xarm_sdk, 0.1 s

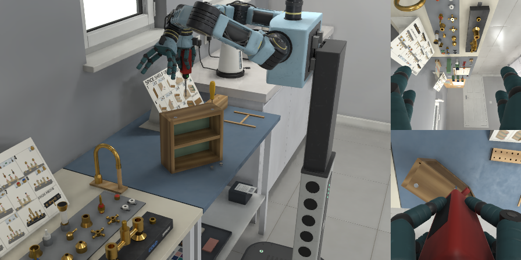R 490 32 1262, 0 0 -100, 2 -100 0, 21, tips 19 -19 130, 19 19 130, -19 16 130, -19 -16 130. L 475 327 1326, 7 70 -71, -100 9 0, 112, tips 19 66 131, 19 -66 131, -19 -66 131, -19 65 132. Base. Camera -316 1775 1869, 36 -83 -43, -92 -40 0
right.set_servo_cartesian([490.4, 32.4, 1262.1, 180.0, -0.2, 1.3])
right.set_gripper_position(163)
right.move_thumb(18.6, -18.6, 130.0)
right.move_index(18.6, 19.0, 130.1)
right.move_middle(-18.6, 16.3, 129.9)
right.move_ring(-18.6, -15.9, 129.8)
left.set_servo_cartesian([474.7, 326.8, 1325.5, -180.0, 44.6, -95.3])
left.set_gripper_position(850)
left.move_thumb(18.8, 65.9, 131.5)
left.move_index(18.6, -65.6, 131.1)
left.move_middle(-18.6, -65.6, 131.0)
left.move_ring(-18.6, 65.4, 131.5)
base.move(0.0, 0.0, 0.0)

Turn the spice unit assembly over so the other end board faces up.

right.set_servo_cartesian([490.1, 32.5, 1263.1, 179.9, -0.2, 1.3])
right.set_gripper_position(50)
right.move_thumb(17.7, 6.9, 118.1)
right.move_index(21.6, -19.9, 106.2)
right.move_middle(-15.6, -23.7, 100.1)
right.move_ring(-15.6, 22.1, 103.8)
left.set_servo_cartesian([474.4, 327.0, 1325.5, -179.9, 44.6, -95.3])
left.set_gripper_position(847)
left.move_thumb(18.8, 65.3, 131.2)
left.move_index(18.6, -65.6, 131.0)
left.move_middle(-18.6, -65.5, 131.1)
left.move_ring(-18.6, 65.7, 131.4)
base.move(-7.2, 24.7, -7.0)
